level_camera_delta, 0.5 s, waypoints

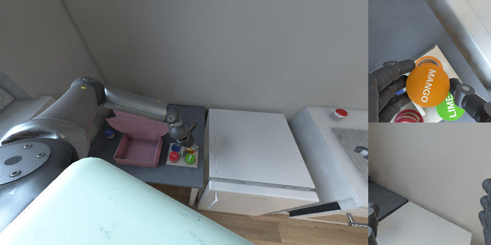R 536 321 193, -38 7 92, 89 -24 38, 126, tips 0 -75 145, 23 74 147, 0 74 147, -23 74 147. L 33 700 387, 25 94 24, 71 -1 -71, 47, tips 0 31 145, 23 -27 146, 0 -33 147, -23 -27 146. Base. Head 26 52. Camera 785, 0 79 61, 100 0 0

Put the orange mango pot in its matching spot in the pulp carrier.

R499499499500500500500 L504543506500500500486t500495499i500500500m500508499r500500500 B500500500 E500500
